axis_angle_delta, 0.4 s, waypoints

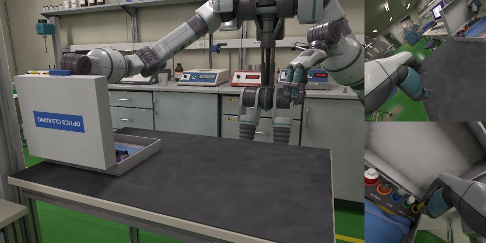R 827 -570 104, 2 -14 -99, 100 0 2, 11, tips 22 41 153, 30 73 155, 6 71 154. L 522 180 205, 17 -5 -98, -94 30 -18, 45, tips 21 -26 153, 30 -91 155, 6 -91 155. Base. Camera 1531 240 377, -88 -41 -25, -41 91 -3

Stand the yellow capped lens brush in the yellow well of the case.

right position: 0.1 -0.1 -1.4; rotation: -0.77 -0.58 -0.26 0.2; gripper: 0.0; thumb: 0.1 0.7 -0.2; index: 0.0 -0.4 -0.1; middle: 0.0 -0.2 -0.1
left position: 0.0 0.0 0.0; rotation: -0.07 -0.23 0.97 0.1; gripper: 4.5; thumb: 0.0 0.0 0.0; index: 0.0 0.0 0.0; middle: 0.0 0.1 0.0
base: 0.0 0.0 0.0
